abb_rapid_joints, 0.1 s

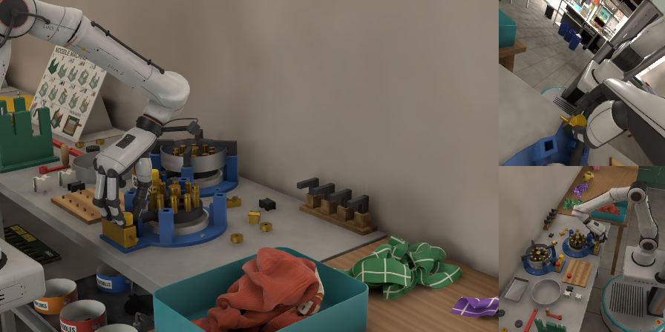R joints 7 17 110 -41 113 137, 404 -80 882, -5 1 -100, -100 1 5, 21, tips 21 44 176, 34 87 178, 9 87 178, -14 61 80, -31 59 72. Torso joints 437. Base. Camera -455 -1437 1513, 64 70 -31, 74 -68 -1
MoveAbsJ [7.3,17.2,109.9,-40.9,112.9,137.1], vmax, fine, tool0;
g_MoveTo 21.4;
Set_thumb [20.9,44.0,175.8];
Set_index [34.0,86.6,178.5];
Set_middle [8.9,86.9,177.8];
Set_ring [-14.2,60.6,79.9];
Set_little [-31.3,59.5,72.4];
Set_torso [436.5];
Set_base [0.0,0.0,0.0];

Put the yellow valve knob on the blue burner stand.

MoveAbsJ [7.3,18.0,110.2,-40.0,111.2,138.0], vmax, fine, tool0;
g_MoveTo 3.6;
Set_thumb [27.1,95.8,151.8];
Set_index [29.1,56.8,165.6];
Set_middle [7.4,61.4,165.3];
Set_ring [-14.4,60.8,80.8];
Set_little [-30.3,58.5,73.3];
